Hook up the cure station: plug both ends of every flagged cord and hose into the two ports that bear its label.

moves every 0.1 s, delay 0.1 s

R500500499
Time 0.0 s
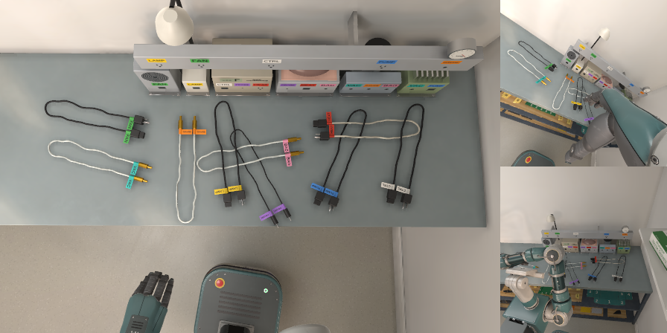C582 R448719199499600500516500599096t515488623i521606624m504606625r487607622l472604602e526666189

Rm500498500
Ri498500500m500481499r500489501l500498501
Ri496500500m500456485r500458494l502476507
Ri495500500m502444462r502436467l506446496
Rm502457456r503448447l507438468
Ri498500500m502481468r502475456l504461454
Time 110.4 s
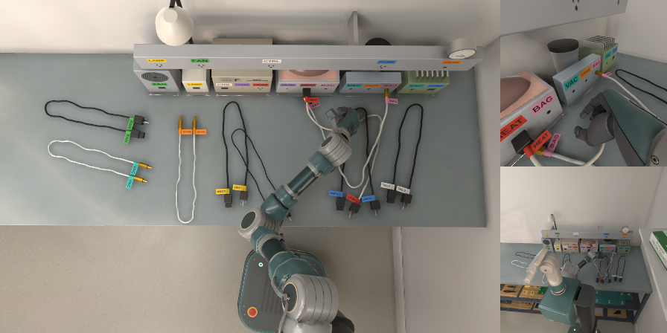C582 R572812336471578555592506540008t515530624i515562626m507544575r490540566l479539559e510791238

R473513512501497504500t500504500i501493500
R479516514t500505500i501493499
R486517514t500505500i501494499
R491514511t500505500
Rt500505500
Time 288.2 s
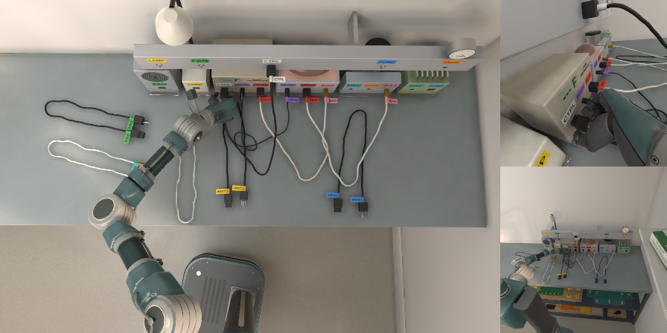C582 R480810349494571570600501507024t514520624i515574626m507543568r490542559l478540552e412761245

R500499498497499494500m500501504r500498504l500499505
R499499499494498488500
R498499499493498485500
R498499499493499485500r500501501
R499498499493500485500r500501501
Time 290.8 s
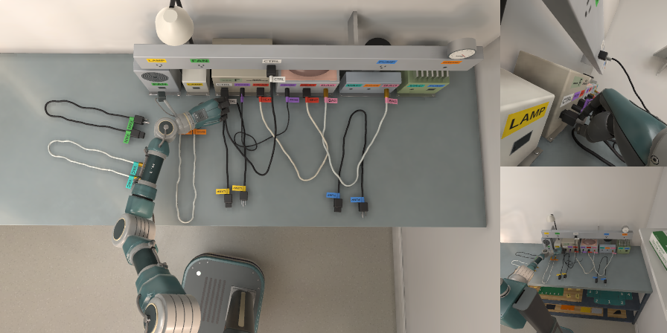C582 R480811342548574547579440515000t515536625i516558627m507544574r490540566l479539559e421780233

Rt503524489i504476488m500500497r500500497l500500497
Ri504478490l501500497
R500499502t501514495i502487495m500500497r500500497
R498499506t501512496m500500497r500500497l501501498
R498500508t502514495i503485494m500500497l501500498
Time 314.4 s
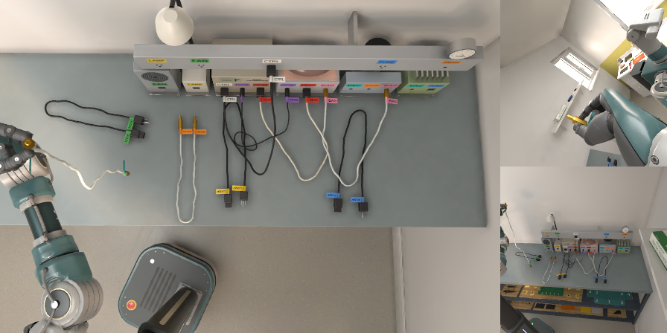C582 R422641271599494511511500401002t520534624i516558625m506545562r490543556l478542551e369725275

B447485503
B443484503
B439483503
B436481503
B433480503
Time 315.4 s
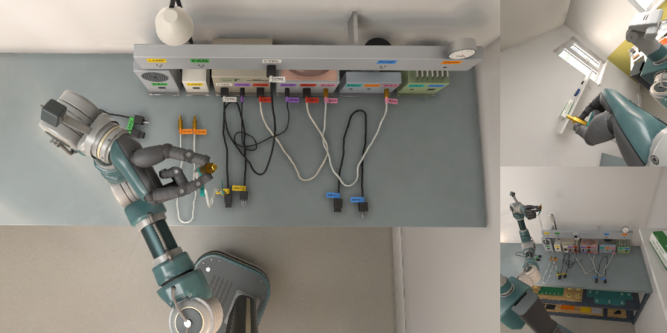C582 R489640263599494513513500401002t520534624i516558625m506545562r490543556l478542551e434725265

B436481503
B440482503
B444484503
B449486503
B454487503
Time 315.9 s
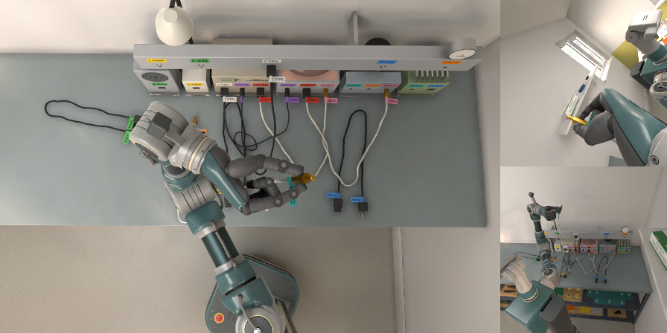C582 R522641260599494514514500401002t520534624i516558625m506545562r490543556l478542551e468725261

B460488502
B466490502
B473493501
Rt503529487 B481495501
B488497501
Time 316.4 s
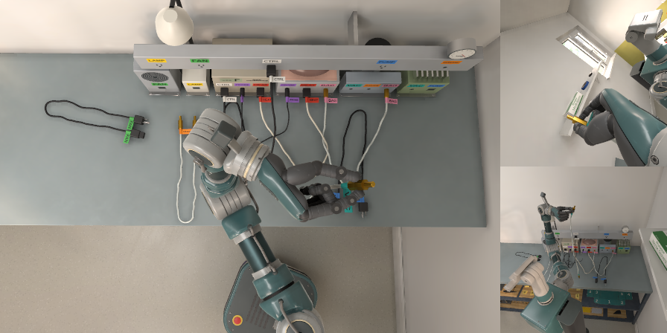C582 R541641258599494515515500401002t520534624i516558625m506545562r490543556l478542551e488725259

hold
hold
hold
B499500500
hold
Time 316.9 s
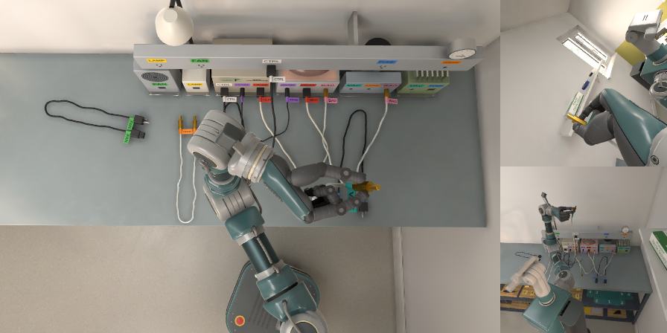C582 R541641258599494515515500401002t522534624i516558625m506545562r490543556l478542551e491725258

hold
hold
hold
hold
hold
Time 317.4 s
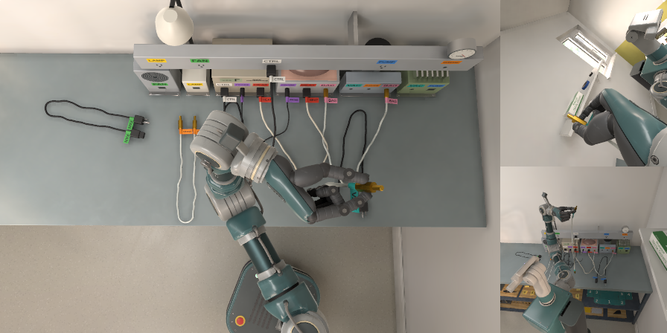C582 R542641257599494515515500401002t522534624i516558625m506545562r490543556l478542551e491725258

Rt500528487
hold
hold
hold
hold
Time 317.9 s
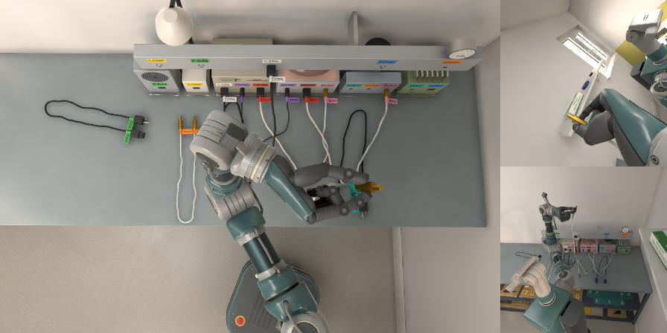C582 R542641257599494515515500401002t522534624i516558625m506545562r490543556l478542551e491725258

hold
hold
hold
hold
Rt499528487
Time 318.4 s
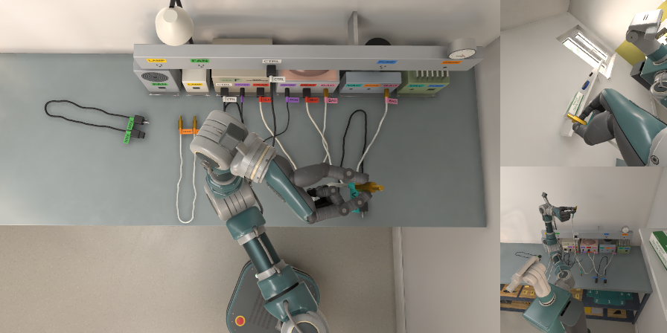C582 R542641257599494515515500401002t522534624i516558625m506545562r490543556l478542551e491725258

hold
hold
hold
hold
hold
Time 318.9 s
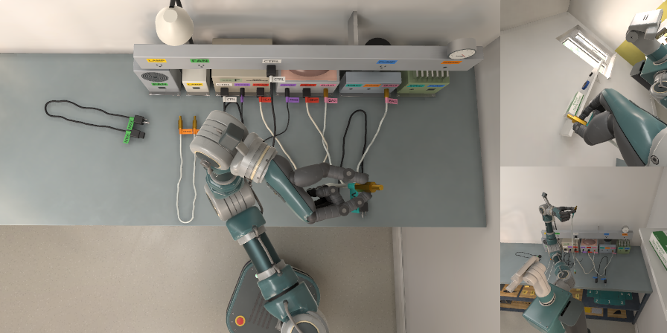C582 R542641257599494515515500401002t521534624i516558625m506545562r490543556l478542551e491725258

hold
hold
hold
hold
hold
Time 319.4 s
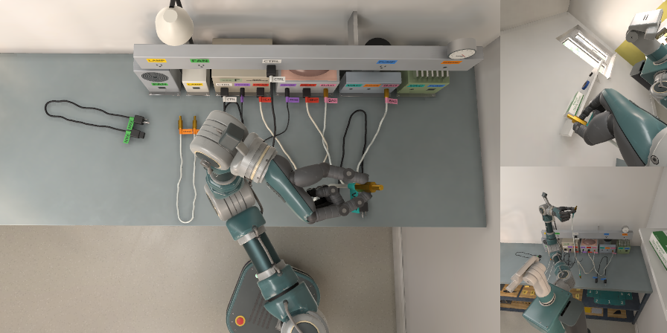C582 R542641257599494515515500401002t521534624i516558625m506545562r490543556l478542551e491725258

hold
hold
hold
hold
hold
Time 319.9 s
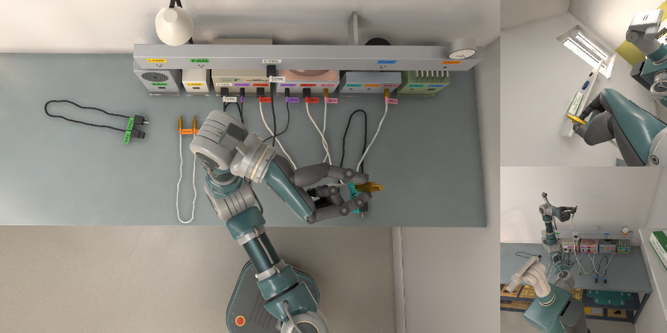C582 R542641257599494515515500401002t521534624i516558625m506545562r490543556l478542551e491725258

hold
Rt498528487i506470484
hold
hold
hold
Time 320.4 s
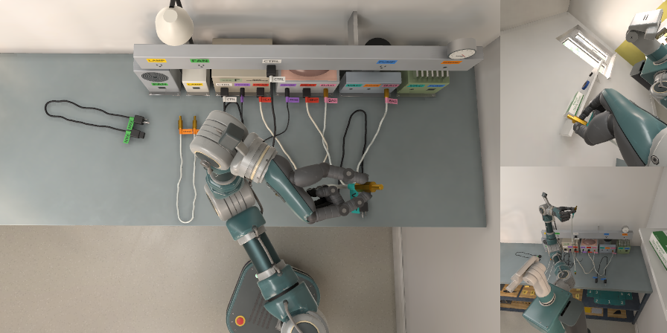C582 R542641257599494515515500401002t520534624i516558625m506545562r490543556l478542551e491725258

hold
hold
hold
hold
hold
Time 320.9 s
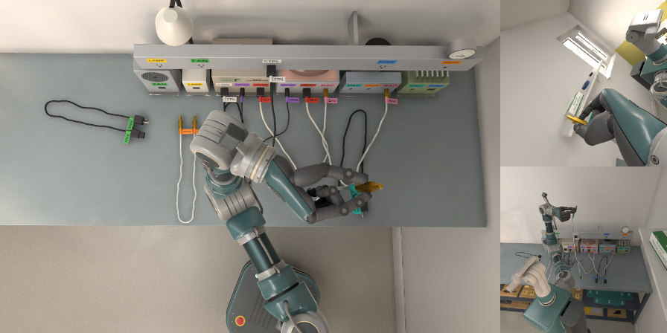C582 R542641257599494515515500401002t519534624i516558625m506545562r490543556l478542551e491725258

hold
hold
hold
hold
hold
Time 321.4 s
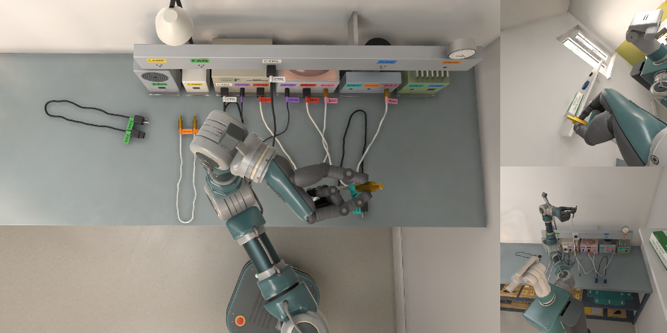C582 R542641257599494515515500401002t519534624i516558625m506545562r490543556l478542551e491725258

hold
hold
hold
hold
hold
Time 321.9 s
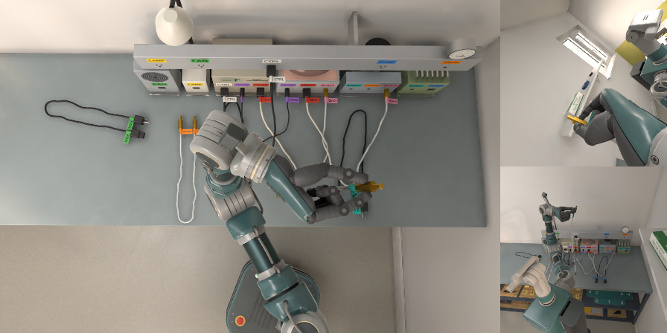C582 R542641257599494515515500401002t519534624i516558625m506545562r490543556l478542551e491725258

hold
hold
hold
hold
hold
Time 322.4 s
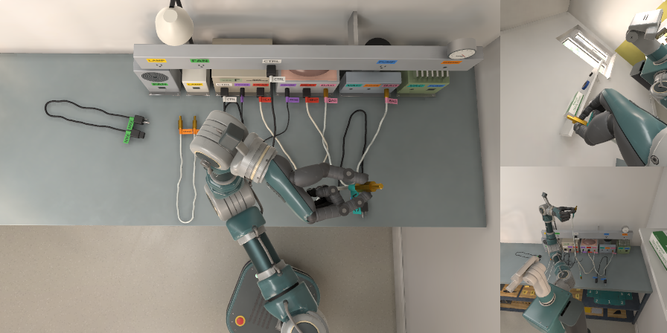C582 R542641257599494515515500401002t519534624i516558625m506545562r490543556l478542551e491725258

hold
Rt501528487
hold
hold
hold
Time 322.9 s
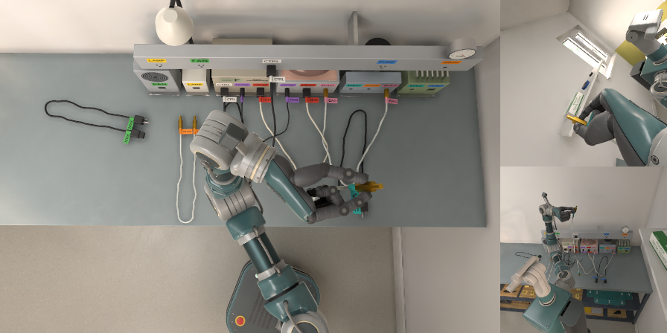C582 R542641257599494515515500401002t520534624i516558625m506545562r490543556l478542551e491725258

hold
hold
R505509497500497500500
R509520496500494500500
R511526496500492500500
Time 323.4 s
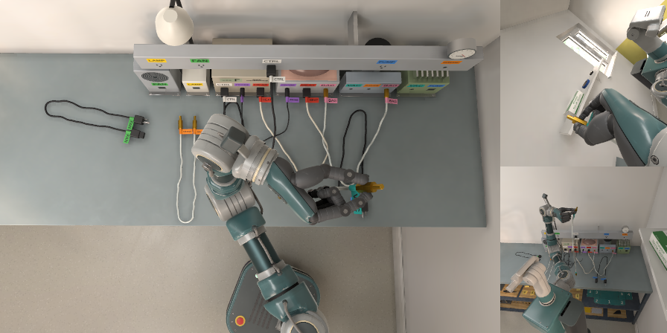C582 R543643257598494518518500402002t520534624i516558625m506545562r490543556l478542551e491727258

R512528497500492500500
R513529497500492500500e498531491
R513529497500491500500
R512529496501491500500
R513529496501492501500
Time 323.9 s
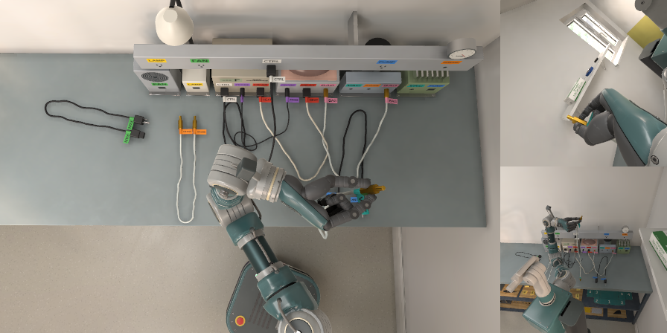C582 R550659257594493534534500406002t520534624i516558625m506545562r490543556l478542551e491743254

R514529497500493501500
R515528498499494501500
R517526499499495502500
R519525500499497503500e501518489
R520524500499498504500t500525489i505473487
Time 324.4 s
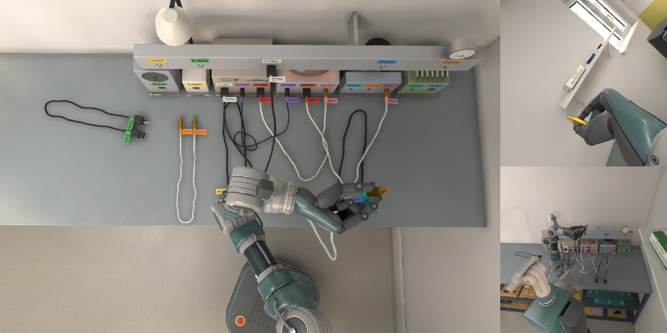C582 R557674257589495545545500410002t520534624i516558625m506545562r490543556l478542551e492758248

R520524500498499504500t501527488i506472486
R520524501498499504500t501524490i505474488
R520523501499499504500t500521492i504477490
R520523501499499504500t500519493i504479491
R520523501498499503500t500521492i504477490
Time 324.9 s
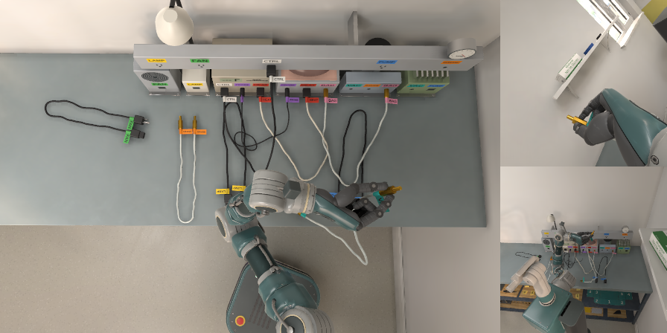C582 R569689259588503547547500412002t520534624i517558626m506545562r490543556l478542551e494767243

R521523501498500503500t500518493i503480491
R520523501498500504500t500522491i504477489
R520523501498499504500t501525490i503473487
R520524500498499504500t503528488i500471484
R521524501498499504500t505529487i504470484
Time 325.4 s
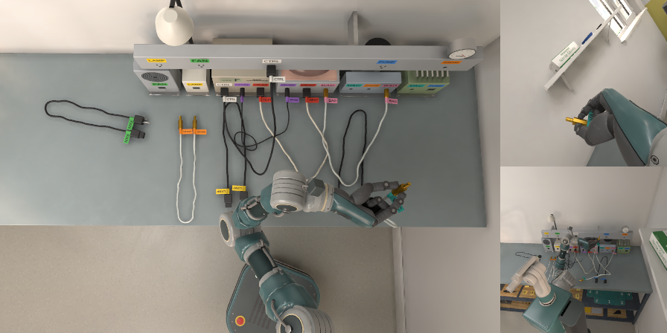C582 R579701261587509548548500412002t518534624i517558625m506545562r490543556l478542551e496772240

R522525501498499504500i505471485
R524527501498499504500
R525528502498499504500
R526530504498498505500
R526533505497496506500
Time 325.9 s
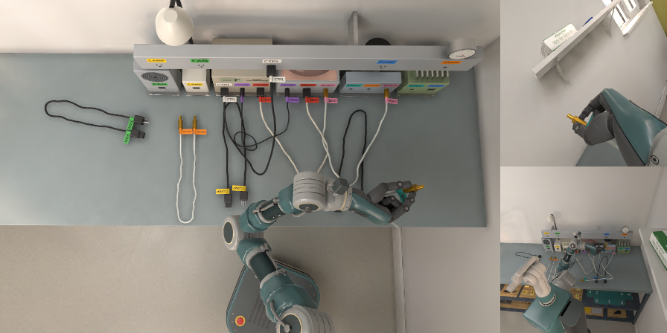C582 R591716263586517549550500413001t522534624i516557625m506545562r490543556l478542551e498777236

R526534509496493507500
R525535513495490507500
R525537517494487508500
R525537518494486508500
R525538519494486508500t499528487
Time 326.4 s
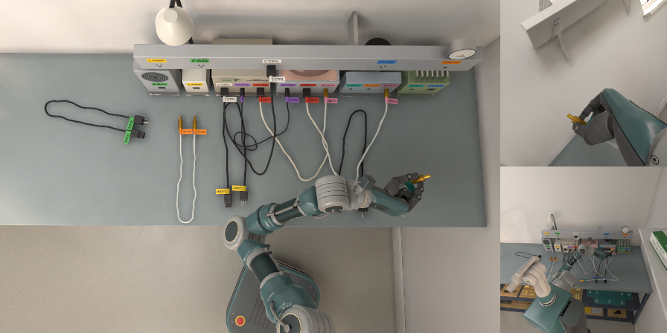C582 R605736271573532560564500423001t522535624i516557625m506545562r490543556l478542551e499779234

R526539520493485508500e517505505
R527539521492484507500e524508505
R527538521491484507500e527509505
R527538521491485507500e530508504
R527539522491485506500e533509502
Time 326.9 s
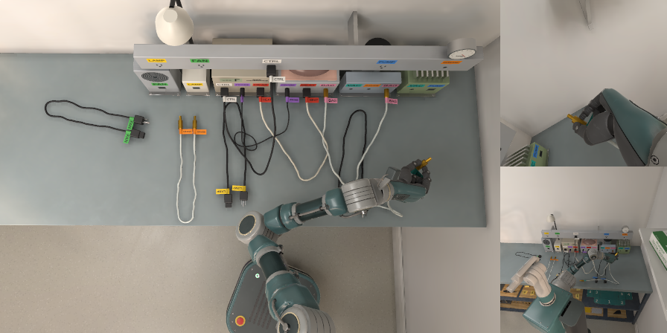C582 R618758283549549572582500443001t522535623i516557625m506545562r490543556l478542551e508782236

R527539523491485505500
R525539524490485505500
R522537528491485505500
R519535533492485505500
R515533537492486506500e535497506
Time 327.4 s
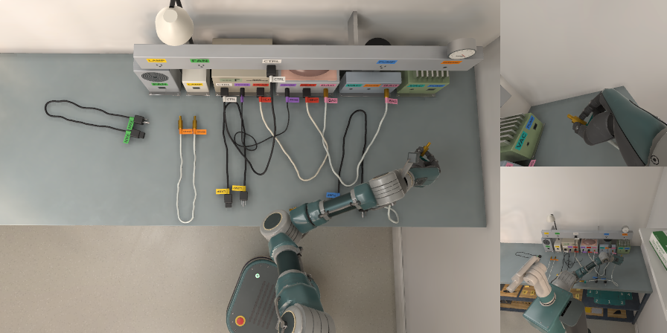C582 R630780297524565572595501467001t522535623i516557625m506545562r490543556l478542551e526786236

R512532540492487506500
R510531542492487505500
R510530542492486504500
R510530542492486504500
R510530543492487504500
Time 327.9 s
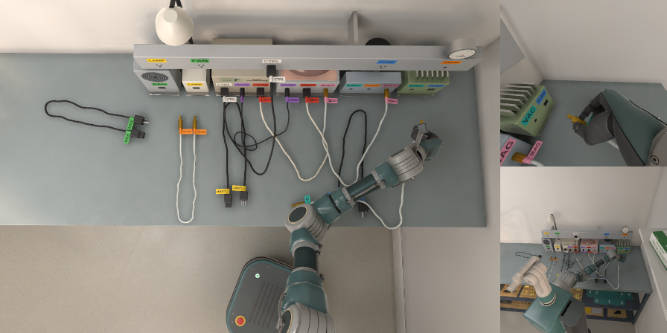C582 R636798318500576565599508491001t522535623i516557625m506545562r490543556l478542551e543782241

R508526544493490503500
R505521543495492502500
R501515538t498528487
R499508531499498500500
R498502518e522478504
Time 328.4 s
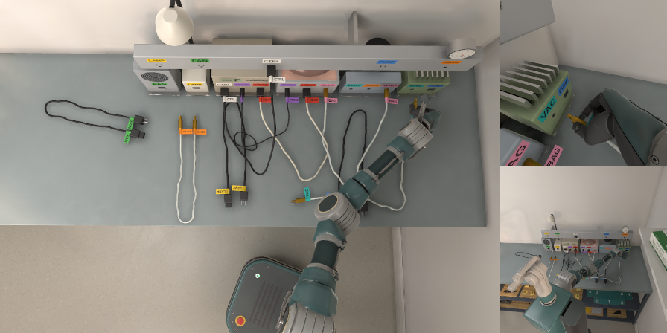C582 R639811340487581557599513504001t521535623i516557625m506545562r490543556l478542551e562768248

hold
R498499498t498526489i506472486
Rt497518493i504480491
R497499499t495511497i502486495l500501499
R494500501500500497500i502486495
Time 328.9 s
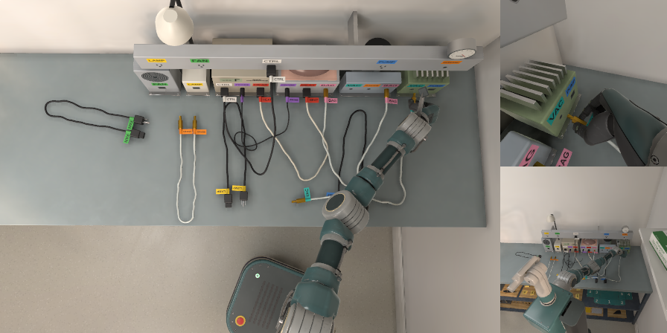C582 R639811343487581557599512504002t521534624i517558625m506545562r490543556l478542551e567764249

R491500503500500496500t497512496
R492500502500500497500t500514495i502487495
hold
hold
hold
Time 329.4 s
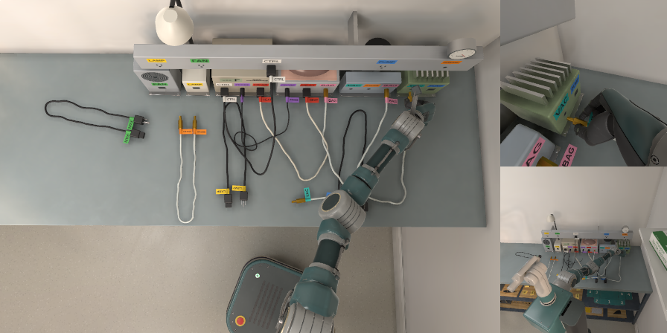C582 R637812345491582557600508504003t517533624i516558625m506545562r490543556l478543550e565765249

Rt502513496l501499501
hold
R496498498
R495498497
hold
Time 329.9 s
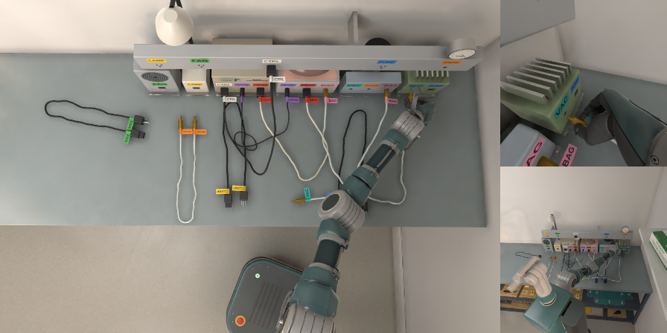C582 R636812345491582557600508504003t519533624i516558625m506545562r490543556l478542551e565765249

hold
hold
R503498499500500498500
R506498500500500496500
hold
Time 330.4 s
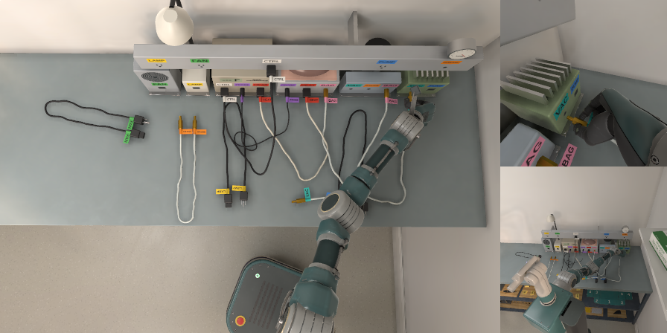C582 R637812345492582556600506504003t519533624i516558625m506545562r490543556l478542551e564765249

hold
hold
R498498499500500499500
R498499500500500498500
R499498501
R499498501t501514495
